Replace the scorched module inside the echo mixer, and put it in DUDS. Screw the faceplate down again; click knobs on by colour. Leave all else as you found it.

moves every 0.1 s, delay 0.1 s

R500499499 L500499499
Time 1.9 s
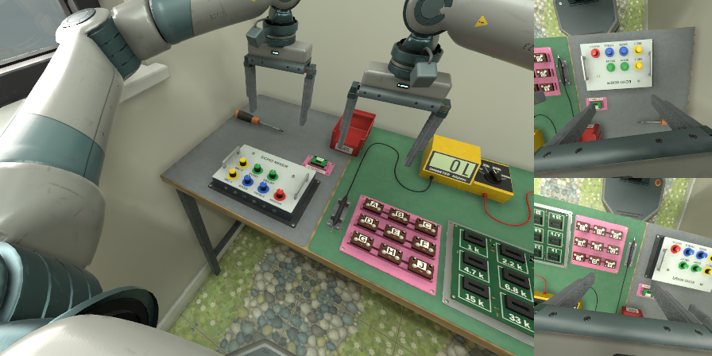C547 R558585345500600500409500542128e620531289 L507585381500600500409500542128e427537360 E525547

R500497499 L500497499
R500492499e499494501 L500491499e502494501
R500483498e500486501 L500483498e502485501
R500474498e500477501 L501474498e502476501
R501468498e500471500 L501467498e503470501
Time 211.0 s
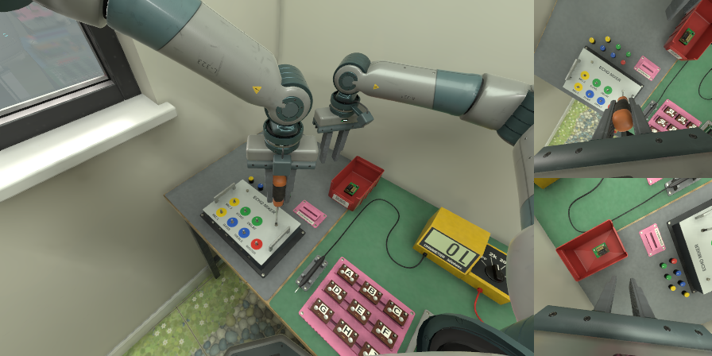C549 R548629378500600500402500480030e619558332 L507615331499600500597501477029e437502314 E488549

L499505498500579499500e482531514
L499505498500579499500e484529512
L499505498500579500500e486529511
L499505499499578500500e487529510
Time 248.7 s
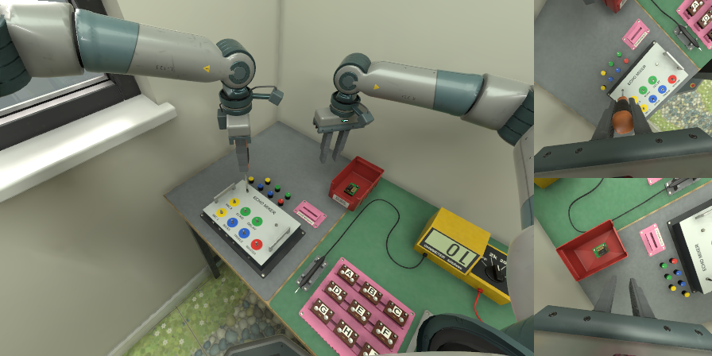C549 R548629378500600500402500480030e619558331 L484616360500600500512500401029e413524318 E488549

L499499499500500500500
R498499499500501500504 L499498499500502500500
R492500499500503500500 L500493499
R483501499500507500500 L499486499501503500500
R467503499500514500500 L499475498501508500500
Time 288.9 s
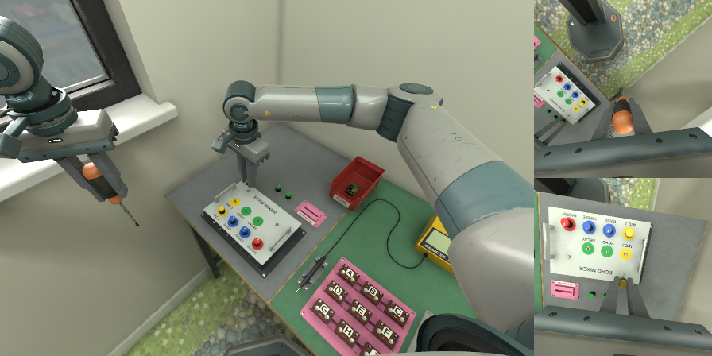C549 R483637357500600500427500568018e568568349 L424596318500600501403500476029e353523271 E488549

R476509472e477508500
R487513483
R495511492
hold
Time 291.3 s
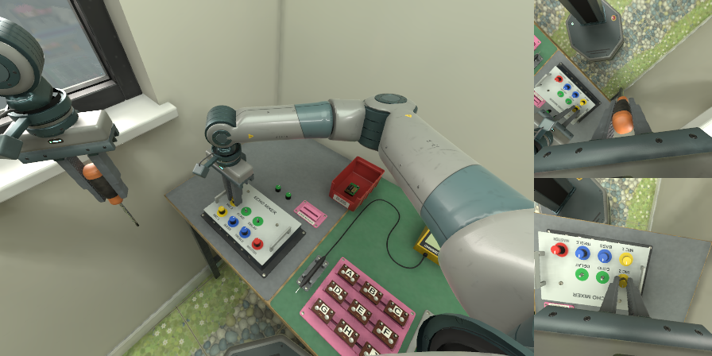C549 R477645351500600500427500568018e562573349 L424596318500600501403500476029e353523272 E488549

hold
R501507499
R501503499
R501499499
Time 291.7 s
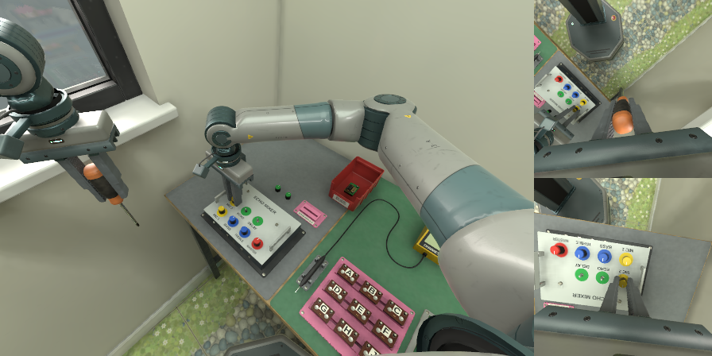C549 R477645351500600500427500568018e561573349 L423596319500600501403500476029e353523272 E488549

R501496499
hold
hold
hold
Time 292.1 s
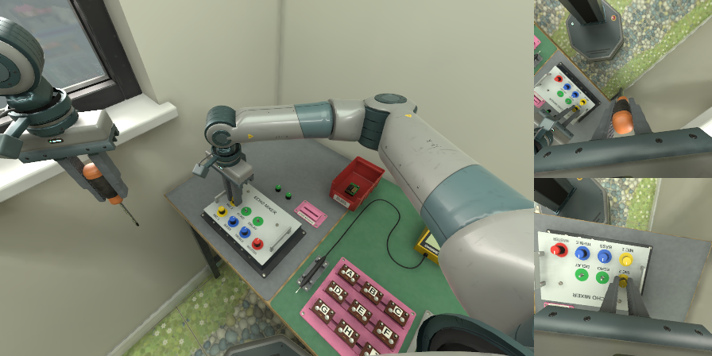C549 R477645350500600500427500568018e562573349 L424596318500600500403500476029e353523271 E488549

R501497499500500500516
R501498499
hold
hold
R502494500
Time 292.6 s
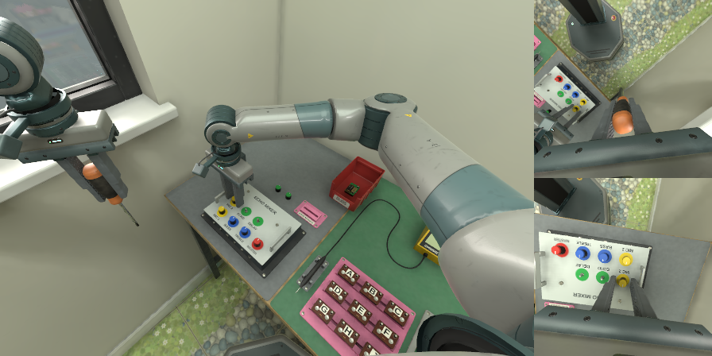C549 R477644350500600500427500568034e562573349 L424596318500600501403500476029e353523271 E488549

R503487501
R509481504
R517479508
R530484516
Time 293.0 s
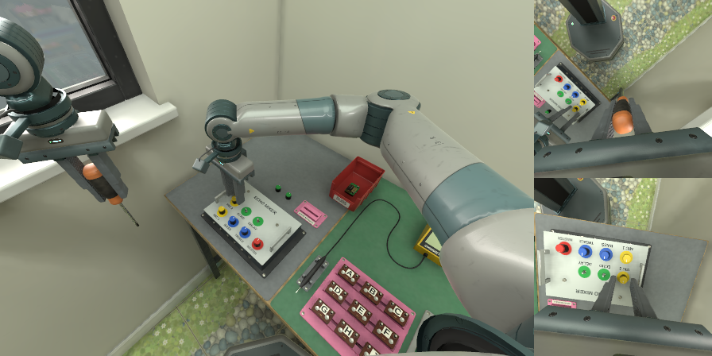C549 R479640351500600500427500568034e564570349 L424596318500600501403500476029e353523271 E488549

R543491523
R552497529
R556499532
R555502531501501500500
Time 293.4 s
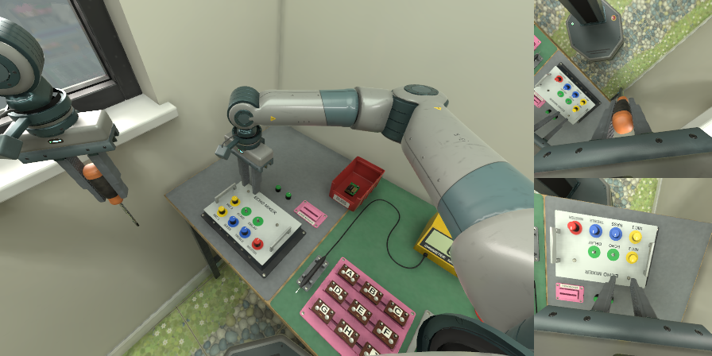C549 R493638360500600500427500568034e578568348 L424596318500600501403500476029e353523271 E488549

R552506529
R542517524
R531527517
R519530510
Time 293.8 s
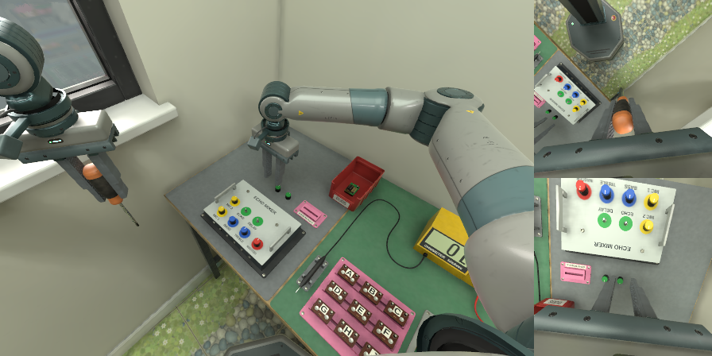C549 R507642369500600500427500569034e589569345 L423596318500600501403500476029e353523271 E488549

R509526504
R504516501
hold
hold
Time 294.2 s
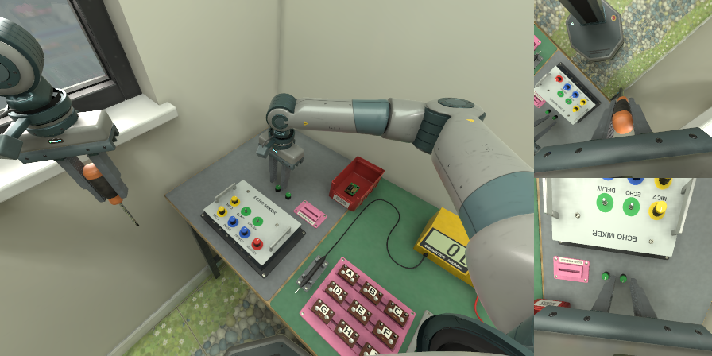C549 R510649370500600500427500569034e591573344 L423596318500600501403500476029e353523271 E488549

hold
hold
R500506499
R500512499
R499518499499499500500
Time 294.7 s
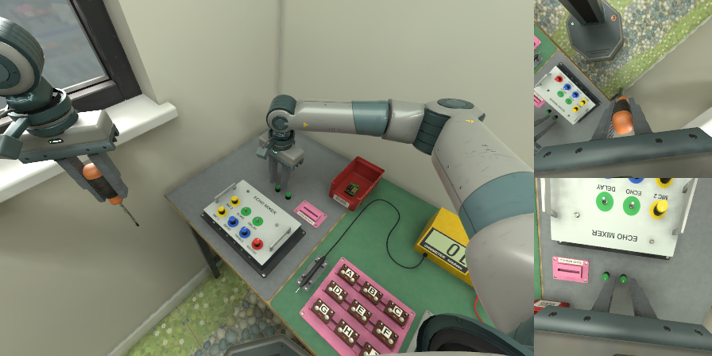C549 R510650370500600501427500569034e590574344 L423596318500600501403500476029e353523271 E488549

R500518500
R500513500
hold
R500502499
